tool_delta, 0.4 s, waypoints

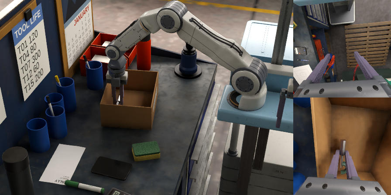R -115 1176 1615, 0 100 0, 99 0 -12, 17. L 407 838 1037, 0 100 0, 96 0 -28, 80. Camera 1223, 0 58 81, 100 0 0

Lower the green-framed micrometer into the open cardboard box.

R500500529500500500483 L500500500
